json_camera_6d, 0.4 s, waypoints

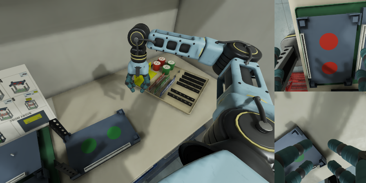R 2 -19 571, -2 77 64, 100 6 -4, 21, tips 19 -19 131, 19 19 131, -19 19 131, -19 -19 131. L -486 351 201, 7 66 75, -49 -63 60, 112, tips 19 66 131, 19 -66 131, -19 -66 131, -19 66 131. Base. Head -39 46. Camera 1445, 0 -69 -72
{"right": {"position": [0.002, -0.019, 0.571], "rotation": [0.065, -0.641, 0.765, 0.998, 0.057, -0.037], "gripper": 0.021, "thumb": [0.019, -0.019, 0.131], "index": [0.019, 0.019, 0.131], "middle": [-0.019, 0.019, 0.131], "ring": [-0.019, -0.019, 0.131]}, "left": {"position": [-0.486, 0.351, 0.201], "rotation": [-0.870, 0.409, -0.274, -0.487, -0.630, 0.605], "gripper": 0.112, "thumb": [0.019, 0.066, 0.131], "index": [0.019, -0.066, 0.131], "middle": [-0.019, -0.066, 0.131], "ring": [-0.019, 0.066, 0.131]}, "base": [0.000, 0.000, 0.000], "head": [-0.682, 0.804]}

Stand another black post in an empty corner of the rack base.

{"right": {"position": [0.116, -0.042, 0.618], "rotation": [-0.339, -0.839, 0.426, 0.935, -0.250, 0.252], "gripper": 0.021, "thumb": [0.019, -0.019, 0.131], "index": [0.019, 0.019, 0.131], "middle": [-0.019, 0.019, 0.131], "ring": [-0.019, -0.019, 0.131]}, "left": {"position": [-0.485, 0.351, 0.201], "rotation": [-0.870, 0.409, -0.275, -0.487, -0.630, 0.605], "gripper": 0.112, "thumb": [0.019, 0.066, 0.131], "index": [0.019, -0.066, 0.131], "middle": [-0.019, -0.066, 0.131], "ring": [-0.019, 0.066, 0.131]}, "base": [0.000, 0.000, 0.000], "head": [-0.681, 0.804]}
